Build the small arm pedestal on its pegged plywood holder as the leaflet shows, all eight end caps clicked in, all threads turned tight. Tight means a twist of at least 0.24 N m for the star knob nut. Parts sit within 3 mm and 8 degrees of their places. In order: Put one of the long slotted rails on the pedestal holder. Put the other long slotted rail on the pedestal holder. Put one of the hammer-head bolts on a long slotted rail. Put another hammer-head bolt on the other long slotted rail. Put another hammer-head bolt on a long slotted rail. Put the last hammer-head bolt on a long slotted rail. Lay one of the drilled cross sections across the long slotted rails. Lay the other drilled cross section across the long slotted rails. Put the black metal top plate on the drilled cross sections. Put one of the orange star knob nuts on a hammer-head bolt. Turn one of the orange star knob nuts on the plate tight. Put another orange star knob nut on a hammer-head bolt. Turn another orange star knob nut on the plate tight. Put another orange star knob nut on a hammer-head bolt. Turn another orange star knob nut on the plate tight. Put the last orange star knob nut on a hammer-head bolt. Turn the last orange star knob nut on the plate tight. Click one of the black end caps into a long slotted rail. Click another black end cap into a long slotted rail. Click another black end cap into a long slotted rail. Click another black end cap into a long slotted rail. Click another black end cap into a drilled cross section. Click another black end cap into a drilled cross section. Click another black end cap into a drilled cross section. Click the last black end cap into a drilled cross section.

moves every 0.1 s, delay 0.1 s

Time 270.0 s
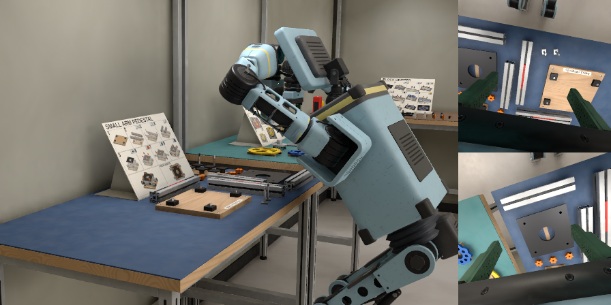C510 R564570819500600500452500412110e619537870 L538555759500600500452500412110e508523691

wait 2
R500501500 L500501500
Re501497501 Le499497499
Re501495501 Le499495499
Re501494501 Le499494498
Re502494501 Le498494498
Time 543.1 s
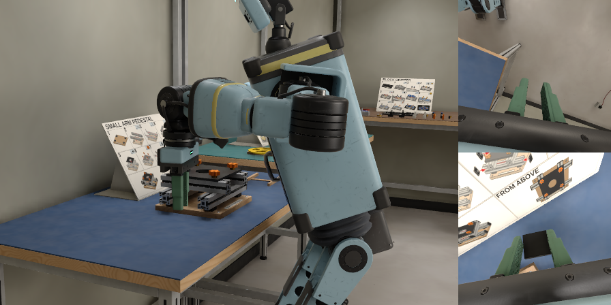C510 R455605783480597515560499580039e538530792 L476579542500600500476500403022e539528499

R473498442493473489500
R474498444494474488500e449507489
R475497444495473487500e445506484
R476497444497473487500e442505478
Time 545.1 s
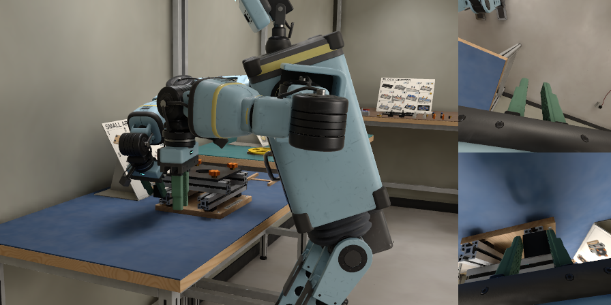C510 R446612695524582552410499543039e462533730 L476579542500600500476500403022e539528499

R503513502499500500500
R503516503499499499500
R503515503
R503509503
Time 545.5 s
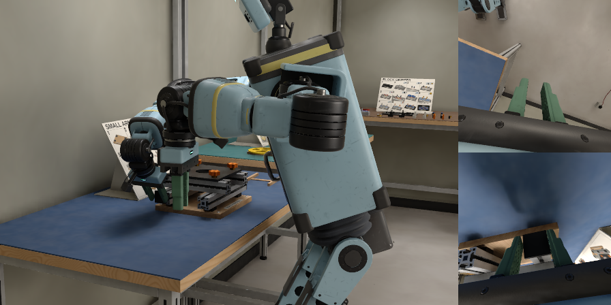C510 R448618697525582552409501542039e463536730 L476579542500600500476500403022e539528499

R503503504
R503500506
R503500506
R502500504
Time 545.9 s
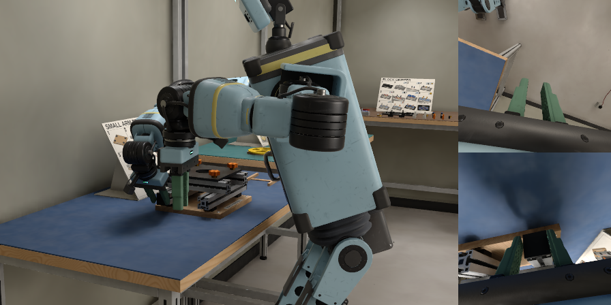C510 R449619699524582552409500542039e463536732 L476579542500600500476500403022e539528499

R501500502499500500500
hold
hold
R501501502
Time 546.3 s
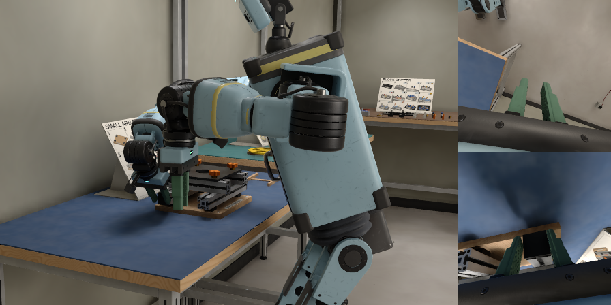C510 R449619699524583551409501542039e464536733 L476579542500600500476500403022e539528499

R502501505
R502501506
R502502505
R504504508
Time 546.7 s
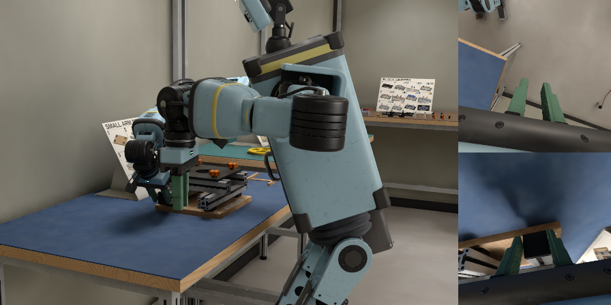C510 R449618700524583551409501542039e464536735 L476579542500600500476500403022e539528499

R505505511
R505505511
hold
R503504506
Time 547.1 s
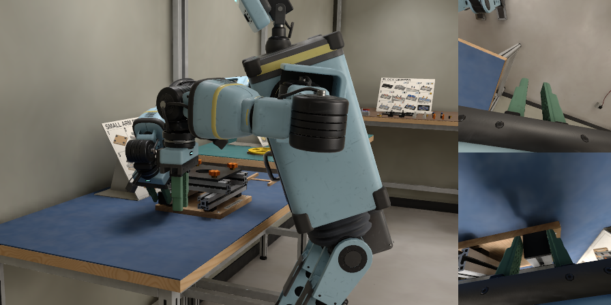C510 R449618700524583550409500542039e464536736 L476579541500600500476500403022e539528499

R501502502
R499500498
R498499495
R498498495
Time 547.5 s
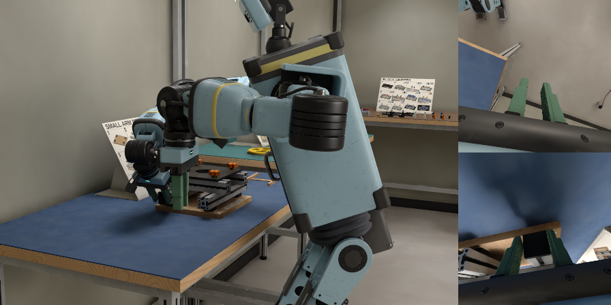C510 R449619700524582551409501543039e464536734 L476578542500600500476500403022e539528499

R498498495
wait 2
R499499497
R500500500500500500510
R500500500500500500509
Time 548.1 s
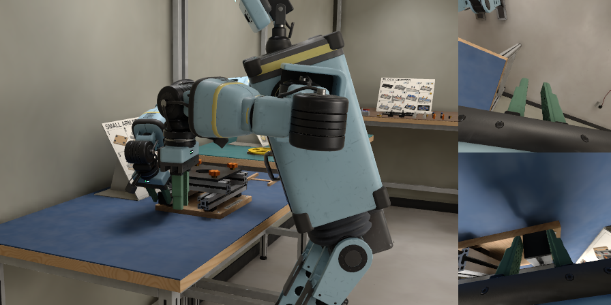C510 R449619700524582551409500542044e464536734 L476578542500600500476500403022e539528499

hold
hold
R500499500
R498493497
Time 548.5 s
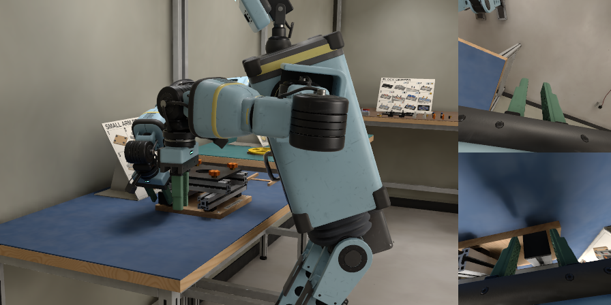C510 R449618700525582551409501542048e464536734 L476578542500600500476500403022e539528499

R497485492499501500500
R495471488497504501500
R494460489494508503500
R497455502489515507500
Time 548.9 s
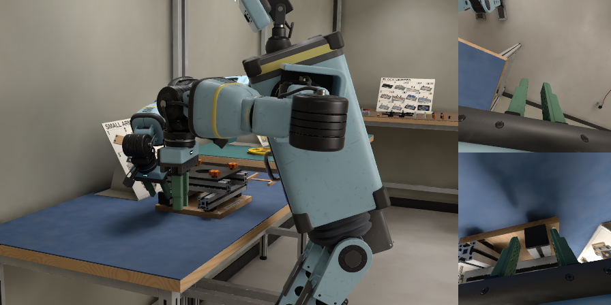C510 R448609696525584547411501546048e464530736 L476579542500600500476500403022e539528499

R502459519485521510500
R506467536484524513500e540479570
R510476548485523514500e553486573
R512483554487521513500e562495568
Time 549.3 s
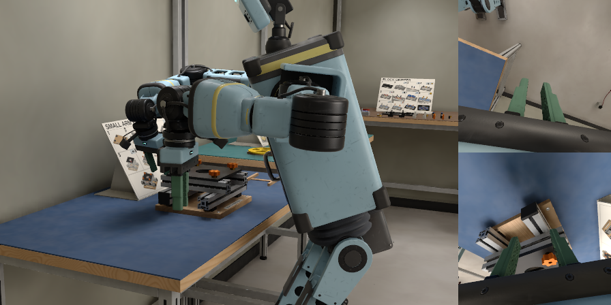C510 R449592707520596520430500571048e481521764 L476579542500600500476500403022e539528499

R511487557490519512500e567501558
R512491559492517512500e569506547
R512494559493516512500e571508538
R513498560495515511500
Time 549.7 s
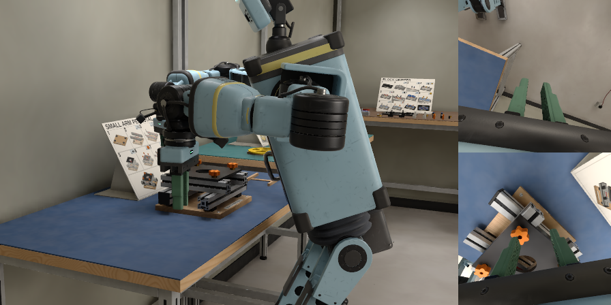C510 R454587732504600501453501588048e512523786 L476579542500600500476500403022e539528499

R511496561496515512500
R512499561496514511500
R512500561497514511500
R512501562498514511500
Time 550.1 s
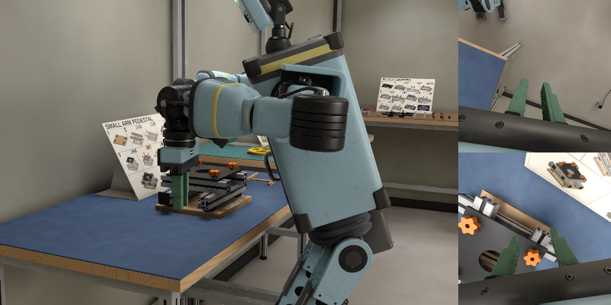C510 R459586759486599496473501596048e541529792 L476578542500600500476500403022e539528499

R512502561498513511500e549510498
R511503561498513511500e543512496
R511504562499513511500e538511493
R511506562500513512500e531509493
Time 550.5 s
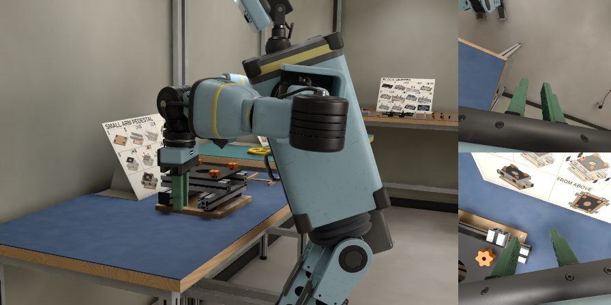C510 R464586787468595497494501600048e560533790 L476578542500600500476500403022e539528499

R512508562501514511500e526509493
R511508562502514512500e519508494
R511511562502514512500e514508495
R511513562502514512500e510510496
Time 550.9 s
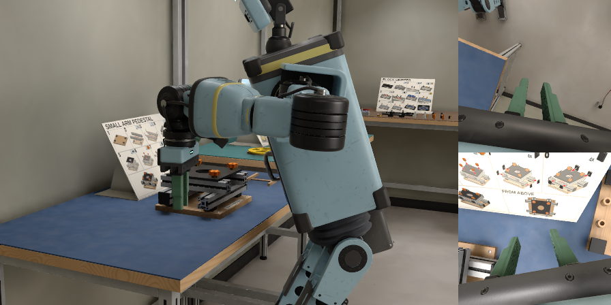C510 R470591818451587508517500599048e569537787 L476579542500600500476500403022e539528499

R511515561503514512500e505509498
R511518561504514512500e499508498
R510522560504514511500e493510500
R509527557505513510500e487514501
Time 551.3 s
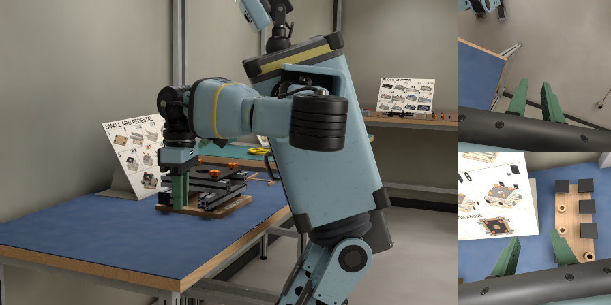C510 R475597842441578522535501594048e569541787 L476579542500600500476500403022e539528499

R508530552505512509500e481517502
R506526539503508506500
R503520525502504503500
R502518519502502502500
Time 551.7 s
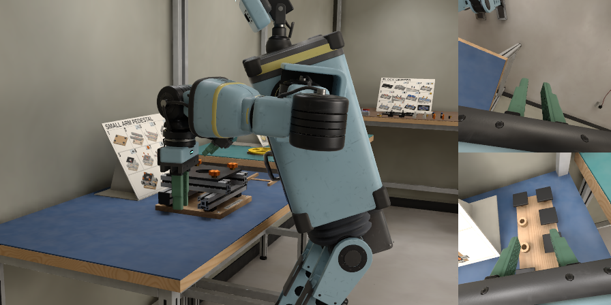C510 R479610863437569535549500587048e561549787 L476578542500600500476500403022e539528499

R501512513
R500505505500501501500
R499501501
hold
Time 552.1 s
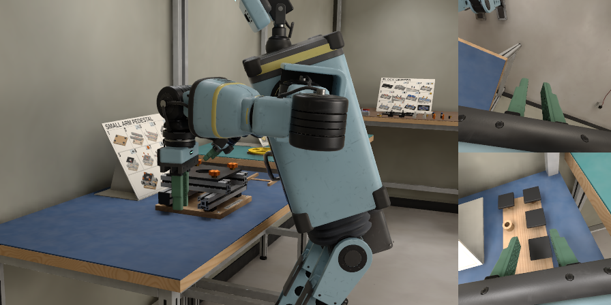C510 R479613866436568536550500587048e557552787 L476578542500600500476500403022e539528499

hold
R500505500e500512496
R501513501501501500500e497526491
R502517501501502500500e495526491
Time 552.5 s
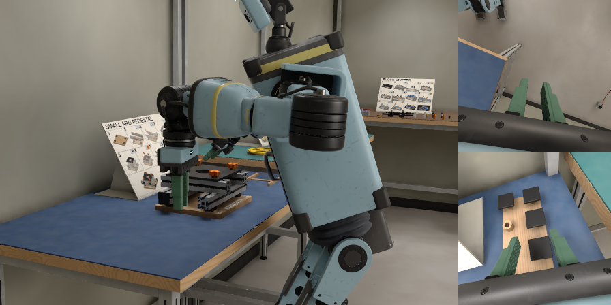C510 R479615866437568537550500587048e557557785 L476579542500600500476500403022e539528499

R500512500e496515494
R501507499e499508497
hold
R500500500
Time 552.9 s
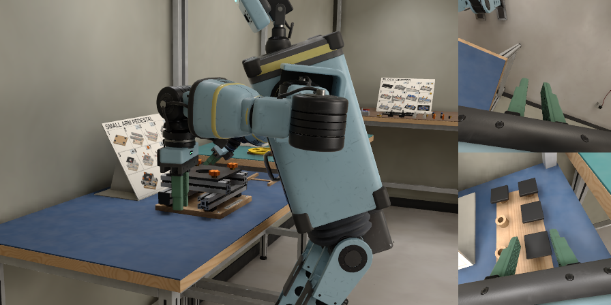C510 R480619867437568538551499586048e556562784 L476579542500600500476500403022e539528499

hold
hold
hold
R500498500
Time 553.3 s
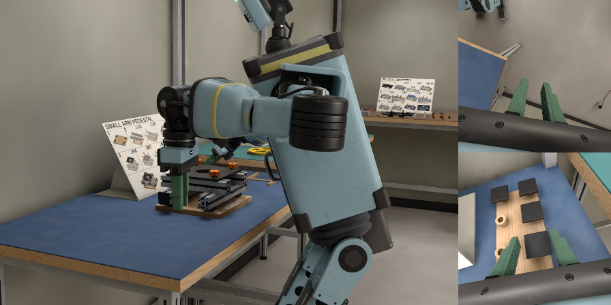C510 R480619867437568538551499586048e555562784 L476579542500600500476500403022e539528499

R499488500499499500500
R498479500
R498485499499499499500
R499495499500499499500
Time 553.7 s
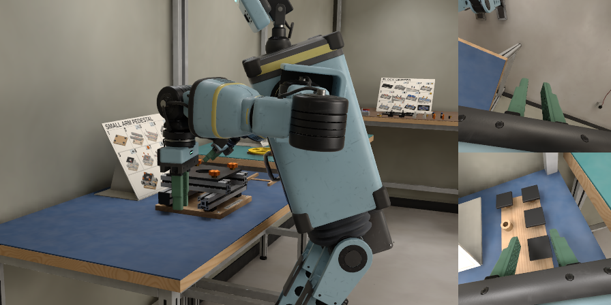C510 R479613866437569536550500587048e557558785 L476578542500600500476500403022e539528499

R500500500
hold
hold
R501500501500501500500
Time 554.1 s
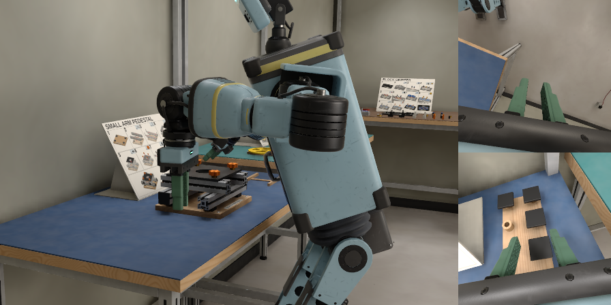C510 R479613866437569536550500587048e557558785 L476579542500600500476500403022e539528499

R502500502500502500500
hold
hold
hold
R500509500500500501500
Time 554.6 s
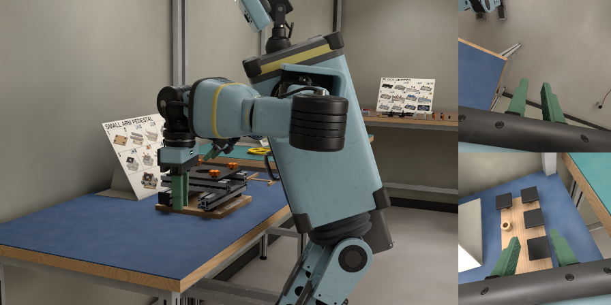C510 R480613867437568537551500586048e557558785 L476579542500600500476500403022e539528499

R501517500
R501515500
R500508499
R500504499
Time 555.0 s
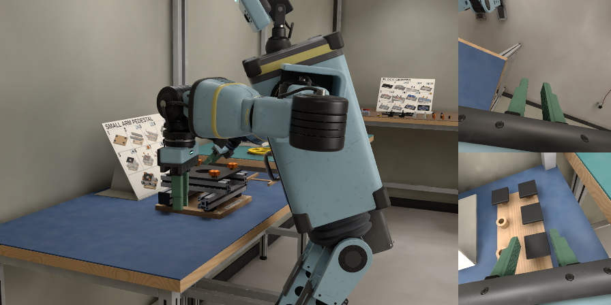C510 R480619867437568537551500586048e555561784 L476578542500600500476500403022e539528499

hold
hold
hold
R500498500
R501488501
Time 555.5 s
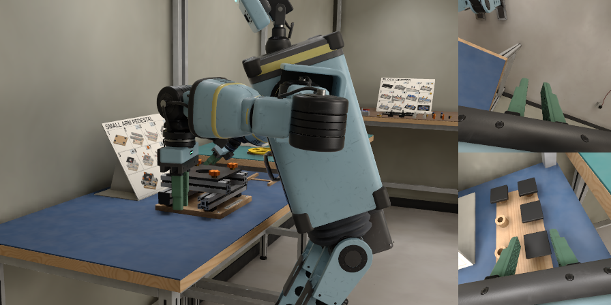C510 R480619867437568538551500586048e555561784 L476579542500600500476500403022e539528499

R501479502
R500484501
hold
hold
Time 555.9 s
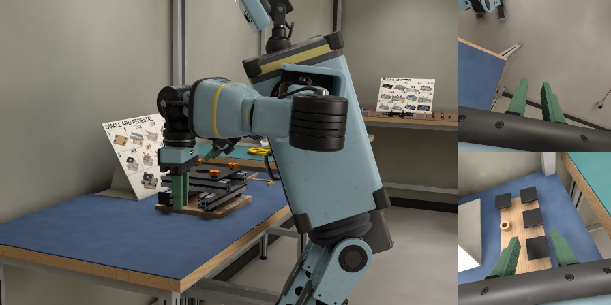C510 R480613867437568537551500586048e558557785 L476579542500600500476500403022e539528499

hold
hold
R500500499
hold
hold
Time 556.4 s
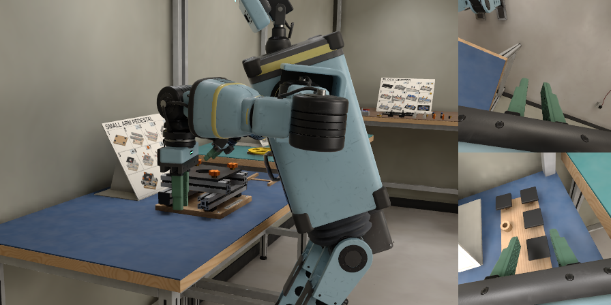C510 R480613867437568537551500586048e558557785 L476579542500600500476500403022e539528499

hold
R500510500501500500500
R500518500
R500515500
